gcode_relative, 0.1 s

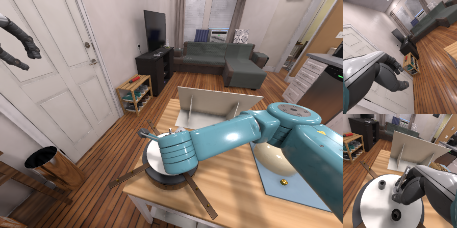R 442 2 171, 24 33 -91, 81 -59 -1, 22, tips 14 27 124, 22 64 125, 3 64 126. L 507 388 463, 34 1 -94, -94 -5 -34, 33, tips 15 -23 124, 21 -71 125, 4 -71 125. Base. Head 0 39. Camera 174 1 542, 78 0 -63, 0 -100 0

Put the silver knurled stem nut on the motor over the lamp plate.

T1 G91 G1 X-0.4 Y0.5 Z-0.3 A0.5 B0.0 C9.9 S25.5
T1 M100 (thumb) -0.3 -2.3 0.2
T1 M100 (middle) 0.0 1.6 -0.2
T2 G91 G1 X0.0 Y0.0 Z0.0 A0.0 B0.0 C0.0 S32.6
